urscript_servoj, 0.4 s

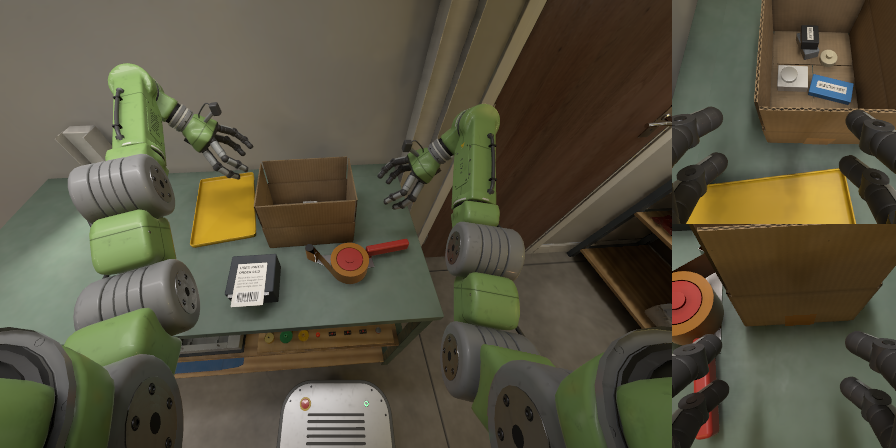R joints 12 30 60 19 105 -150 63, 617 -152 1022, -3 64 -77, 100 5 0, 85, tips 19 -50 147, 18 50 146, -18 50 146, -18 -50 146. L joints 21 65 35 1 94 -140 48, 673 262 1084, 5 -64 -77, -100 -9 0, 85, tips 19 50 147, 18 -50 147, -18 -50 147, -18 50 147. Torso joints 677. Base. Head 0 52. Camera 110 0 1517, 61 0 -79, 0 -100 0
servoj([0.2116, 0.5244, 1.0419, 0.3303, 1.8254, -2.6179, 1.0937]) # right
rq_move(84) # right
set_thumb([0.019, -0.050, 0.147]) # right
set_index([0.018, 0.050, 0.146]) # right
set_middle([-0.018, 0.050, 0.146]) # right
set_ring([-0.018, -0.050, 0.146]) # right
servoj([0.3729, 1.1355, 0.6080, 0.0190, 1.6492, -2.4400, 0.8424]) # left
rq_move(84) # left
set_thumb([0.019, 0.050, 0.147]) # left
set_index([0.018, -0.050, 0.147]) # left
set_middle([-0.018, -0.050, 0.147]) # left
set_ring([-0.018, 0.050, 0.147]) # left
set_torso([0.677])
set_base([0.000, 0.000, 0.0000])
set_head([-0.0013, 0.9084])

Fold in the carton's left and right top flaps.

servoj([0.1375, 0.6245, 0.9819, 0.3066, 1.7869, -2.5669, 1.1055]) # right
rq_move(83) # right
set_thumb([0.018, -0.050, 0.146]) # right
set_index([0.018, 0.051, 0.146]) # right
set_ring([-0.018, -0.051, 0.146]) # right
servoj([0.3922, 0.8265, 1.0151, 0.0090, 1.8024, -2.6081, 1.0213]) # left
rq_move(83) # left
set_index([0.018, -0.051, 0.147]) # left
set_middle([-0.018, -0.051, 0.147]) # left
set_ring([-0.018, 0.051, 0.147]) # left
set_head([-0.0042, 0.9074])
